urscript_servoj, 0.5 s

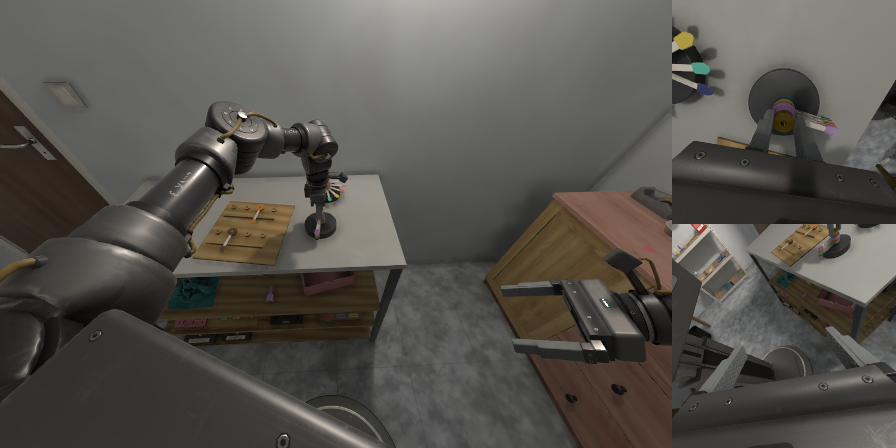R joints 52 65 -39 131 -62 27 -96, 382 -203 247, -6 83 -56, 97 -9 -24, 110. L joints 96 18 -127 55 -64 24 -118, 664 296 81, 0 0 -100, -93 -37 0, 28. Torso joints 754. Camera 126 29 631, 65 25 -72, 36 -93 0
servoj([0.9077, 1.1289, -0.6737, 2.2823, -1.0849, 0.4797, -1.6700]) # right
rq_move(0) # right
servoj([1.6810, 0.3139, -2.2110, 0.9535, -1.1129, 0.4243, -2.0569]) # left
rq_move(190) # left
set_torso([0.754])

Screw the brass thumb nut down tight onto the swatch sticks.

servoj([0.9133, 1.1280, -0.6719, 2.2823, -1.0873, 0.4832, -1.6643]) # right
servoj([1.6966, 0.3109, -2.2435, 0.9684, -1.0904, 0.4447, -2.4183]) # left
rq_move(155) # left
set_torso([0.751])
